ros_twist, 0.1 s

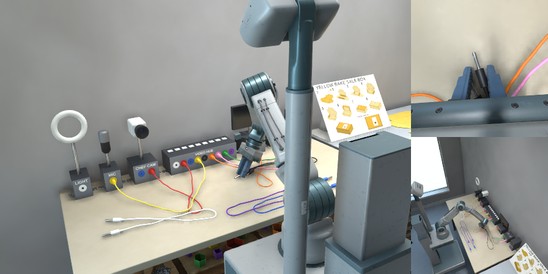R 576 -77 15, 1 47 -88, 100 -2 0, 22. Base. Camera -633 593 703, 86 -37 -35, -41 -91 -6

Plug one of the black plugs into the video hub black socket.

twist: {linear: {x: -0.005, y: -0.003, z: 0.000}, angular: {x: 0.05, y: 0.00, z: 0.00}}
gripper: {position: 0.000}
cmd_vel: {linear: {x: 0.000, y: 0.000}, angular: {z: 0.00}}
